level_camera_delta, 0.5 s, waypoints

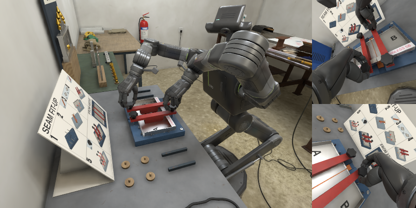R -119 457 700, 1 100 0, -66 0 -75, 31, tips 15 24 124, 24 69 125, 6 69 125, -10 40 61, -21 40 55. L 86 457 684, 0 100 0, 88 0 47, 30, tips 15 -24 124, 24 -69 125, 6 -70 125, -10 -40 60, -21 -39 54. Base. Camera 1353, 1 55 84, 100 -2 0

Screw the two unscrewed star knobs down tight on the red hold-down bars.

R500499499500610501485t502509498i499493498m500494498r500501496l500501496 L501499499501610500486t501487497i499507498m500505498r500499497l500499498 B500500500
